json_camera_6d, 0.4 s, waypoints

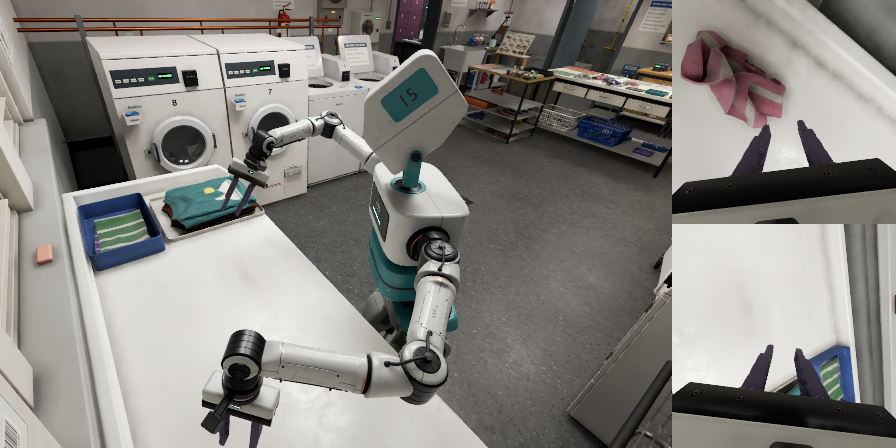R -362 -51 1212, -48 85 20, -82 -36 -45, 39. L -194 432 701, -17 85 49, -97 -24 8, 50. Base. Camera 1731, 6 -82 -57
{"right": {"position": [-0.362, -0.051, 1.212], "rotation": [0.312, 0.378, -0.872, -0.819, -0.358, -0.448], "gripper": 0.039}, "left": {"position": [-0.194, 0.432, 0.701], "rotation": [-0.185, 0.464, -0.866, -0.968, -0.239, 0.079], "gripper": 0.050}, "base": [0.000, 0.000, 0.000]}

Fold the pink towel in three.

{"right": {"position": [-0.362, -0.052, 1.213], "rotation": [0.312, 0.379, -0.871, -0.818, -0.359, -0.449], "gripper": 0.038}, "left": {"position": [-0.194, 0.434, 0.701], "rotation": [-0.160, 0.471, -0.868, -0.972, -0.227, 0.056], "gripper": 0.050}, "base": [0.000, 0.000, 0.000]}
